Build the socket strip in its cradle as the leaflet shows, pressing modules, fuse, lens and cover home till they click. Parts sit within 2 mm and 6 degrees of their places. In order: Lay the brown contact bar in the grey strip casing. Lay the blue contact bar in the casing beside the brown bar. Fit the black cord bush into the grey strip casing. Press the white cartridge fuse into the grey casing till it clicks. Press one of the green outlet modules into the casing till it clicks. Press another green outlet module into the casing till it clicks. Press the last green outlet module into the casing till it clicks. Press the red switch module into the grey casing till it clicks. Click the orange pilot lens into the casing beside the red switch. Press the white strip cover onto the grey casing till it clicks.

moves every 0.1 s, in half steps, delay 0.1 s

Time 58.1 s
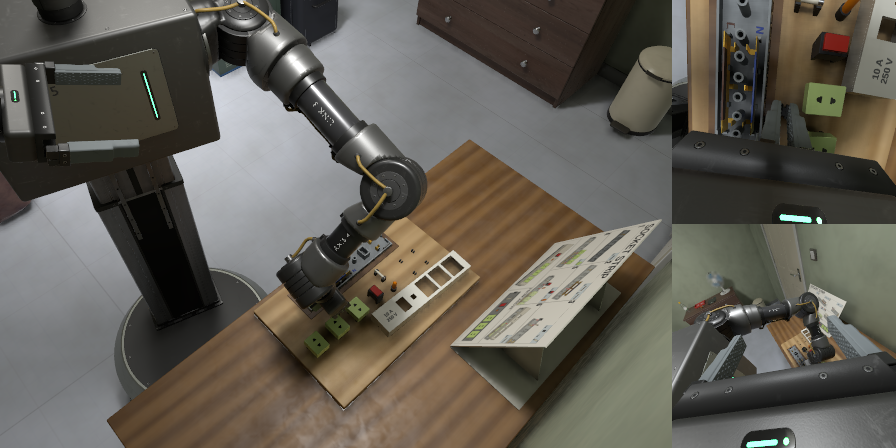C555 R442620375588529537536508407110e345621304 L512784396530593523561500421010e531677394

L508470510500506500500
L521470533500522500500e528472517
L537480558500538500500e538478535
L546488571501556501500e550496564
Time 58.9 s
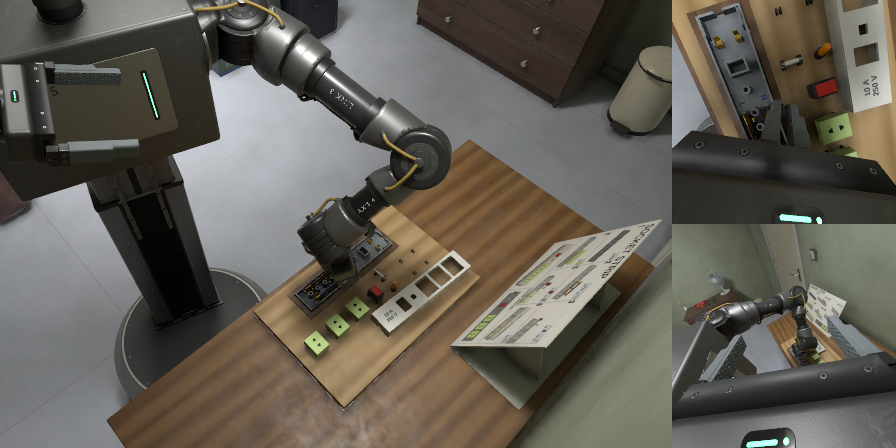C555 R442620375588529537536508407110e345621304 L524778413537593505511501401010e548675419

L529498545500552500500e549484636
L523498540500548500500e538474634
L522496536499544501500e531464642
L522496536499542501500e520464642
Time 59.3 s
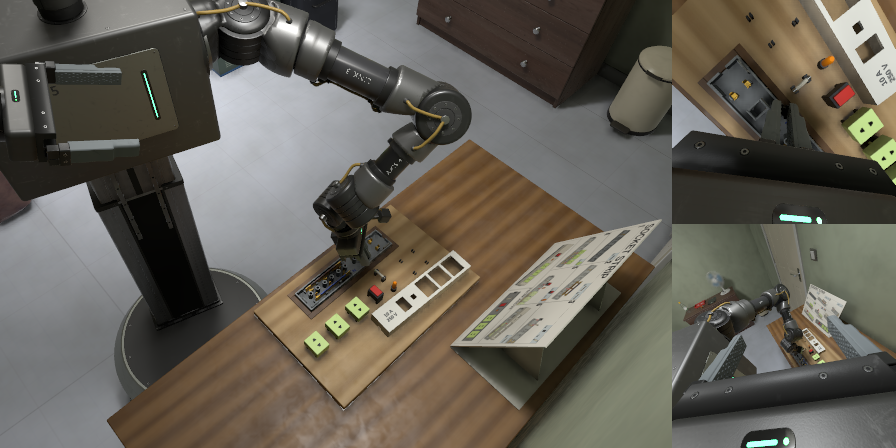C555 R442620375588529537536508407110e345621304 L530778423536593492475501403010e556671445

L524496536499542501500e509464633
L526496540497544500500e499468632
L531498547496548502500e488470635
L537500558496552502500e479470630
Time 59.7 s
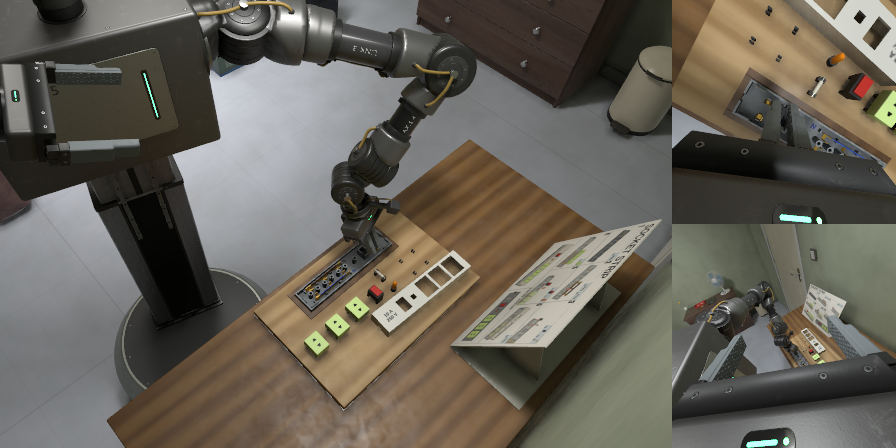C555 R442620375588529537536508407110e345621304 L535778431532593483449502414010e557665471

L536504552497544500500e481474596
L527512541497530500500e486488554
L515512522497516500500
hold
